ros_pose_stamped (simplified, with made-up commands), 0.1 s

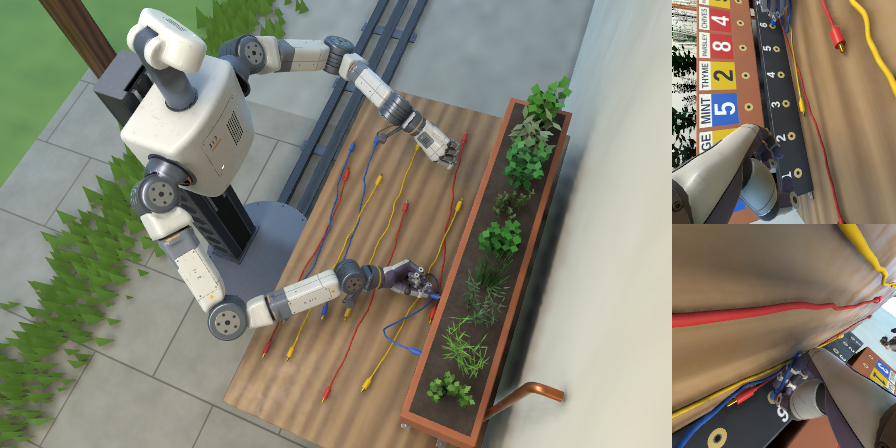R 716 -112 39, 98 -9 -16, -1 84 -54, 0, tips 15 41 124, 24 58 126, 6 51 124, -10 40 64, -21 39 58. L 648 296 91, 57 48 -67, -65 76 0, 16, tips 17 -25 107, 17 -69 108, 6 -43 74, -10 -40 66, -21 -39 60. Base. Camera 800 -553 1422, -26 35 -90, 91 40 -10
right_pose: {position: {x: 0.7158, y: -0.1124, z: 0.0391}, orientation: {x: -0.185, y: 0.739, z: -0.215, w: 0.611}}
right_gripper: {position: 0.0000}
right_thumb: {thumb_x: 0.0150, thumb_y: 0.0413, thumb_z: 0.1239}
right_index: {index_x: 0.0243, index_y: 0.0579, index_z: 0.1258}
right_middle: {middle_x: 0.0063, middle_y: 0.0513, middle_z: 0.1240}
right_ring: {ring_x: -0.0099, ring_y: 0.0402, ring_z: 0.0641}
right_little: {little_x: -0.0215, little_y: 0.0393, little_z: 0.0576}
left_pose: {position: {x: 0.6478, y: 0.2956, z: 0.0908}, orientation: {x: -0.315, y: 0.858, z: 0.140, w: 0.382}}
left_gripper: {position: 0.0157}
left_thumb: {thumb_x: 0.0172, thumb_y: -0.0254, thumb_z: 0.1067}
left_index: {index_x: 0.0170, index_y: -0.0688, index_z: 0.1079}
left_middle: {middle_x: 0.0060, middle_y: -0.0433, middle_z: 0.0744}
left_ring: {ring_x: -0.0099, ring_y: -0.0403, ring_z: 0.0656}
left_little: {little_x: -0.0214, little_y: -0.0387, little_z: 0.0598}
base: {forward: 0.0000, left: 0.0000, turn_left: 0.000}

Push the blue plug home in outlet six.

right_pose: {position: {x: 0.7216, y: -0.1122, z: 0.0397}, orientation: {x: -0.185, y: 0.738, z: -0.216, w: 0.612}}
right_thumb: {thumb_x: 0.0152, thumb_y: 0.0488, thumb_z: 0.1213}
right_index: {index_x: 0.0230, index_y: 0.0521, index_z: 0.1241}
right_middle: {middle_x: 0.0056, middle_y: 0.0505, middle_z: 0.1235}
right_ring: {ring_x: -0.0099, ring_y: 0.0410, ring_z: 0.0626}
right_little: {little_x: -0.0212, little_y: 0.0392, little_z: 0.0573}
left_pose: {position: {x: 0.6491, y: 0.2958, z: 0.0897}, orientation: {x: -0.315, y: 0.858, z: 0.141, w: 0.381}}
left_gripper: {position: 0.0159}
left_thumb: {thumb_x: 0.0172, thumb_y: -0.0255, thumb_z: 0.1067}
left_index: {index_x: 0.0171, index_y: -0.0683, index_z: 0.1079}
left_middle: {middle_x: 0.0060, middle_y: -0.0434, middle_z: 0.0745}
left_ring: {ring_x: -0.0103, ring_y: -0.0404, ring_z: 0.0652}
left_little: {little_x: -0.0212, little_y: -0.0387, little_z: 0.0599}
base: {forward: 0.0000, left: 0.0001, turn_left: 0.001}
